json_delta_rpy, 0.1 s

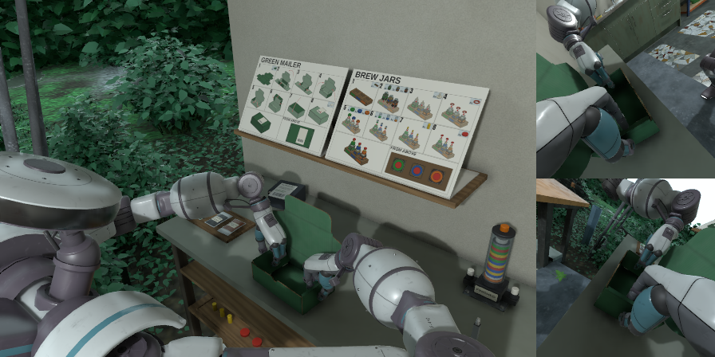R 700 -131 41, 2 8 -100, 17 98 9, 0, tips 22 47 152, 25 72 153, 9 56 77. L 733 73 55, 2 11 -99, 15 98 12, 11, tips 22 -35 152, 24 -78 153, 9 -54 87. Camera -79 -652 918, 67 58 -46, 63 -77 -7

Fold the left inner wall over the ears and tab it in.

{"left": {"position": {"x": 0.1, "y": 1.4, "z": -0.3}, "rotation": {"roll": 0.5, "pitch": -0.1, "yaw": 0.0}, "grip": 0.00, "thumb": {"thumb_x": -0.2, "thumb_y": -1.9, "thumb_z": -0.7}, "index": {"index_x": 0.2, "index_y": 1.7, "index_z": -0.5}, "middle": {"middle_x": 0.0, "middle_y": 0.1, "middle_z": -1.1}}}
